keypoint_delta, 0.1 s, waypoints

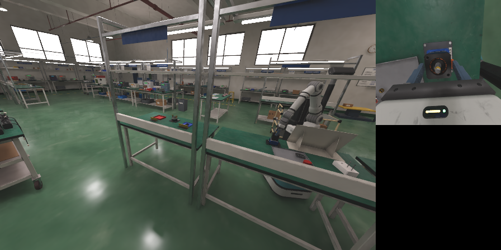R 992 563 1246, -18 98 10, 50 0 87, 72. Base. Camera 1492, 1 37 93, 100 -3 0

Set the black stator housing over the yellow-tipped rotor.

R499501501501500493503500502 B501500500
